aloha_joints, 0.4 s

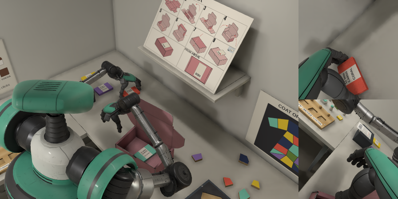R joints 58 21 -53 118 65 -85 -5, 374 74 935, 0 0 -100, 14 99 0, 78, tips 15 0 124, 21 93 125, 4 93 125, -13 94 121, -27 93 108. L joints 59 25 -33 60 47 -62 -10, 694 225 819, 0 0 -100, -93 37 0, 96, tips 15 12 123, 21 -104 125, 4 -106 126, -12 -107 121, -28 -104 102. Torso joints 222. Base. Camera -324 -610 1972, 60 42 -68, 58 -82 0
[1.036, 0.440, -0.577, 1.054, 0.819, -1.088, -0.169, 1.00, 0.015, 0.012, 0.123, 0.021, -0.104, 0.125, 0.004, -0.106, 0.126, -0.012, -0.107, 0.121, -0.028, -0.104, 0.102, 1.018, 0.368, -0.924, 2.055, 1.139, -1.477, -0.094, 0.82, 0.015, 0.000, 0.124, 0.021, 0.093, 0.125, 0.004, 0.093, 0.125, -0.013, 0.094, 0.121, -0.027, 0.093, 0.108, 0.222, 0.000, 0.000, 0.000]

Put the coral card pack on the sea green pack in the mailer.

[1.032, 0.435, -0.578, 1.040, 0.818, -1.074, -0.176, 1.00, 0.015, 0.012, 0.123, 0.021, -0.106, 0.124, 0.004, -0.106, 0.126, -0.012, -0.106, 0.122, -0.029, -0.104, 0.103, 1.018, 0.368, -0.924, 2.054, 1.139, -1.477, -0.095, 0.82, 0.015, 0.000, 0.124, 0.021, 0.093, 0.125, 0.004, 0.094, 0.125, -0.013, 0.094, 0.121, -0.028, 0.096, 0.107, 0.222, 0.000, 0.000, 0.000]
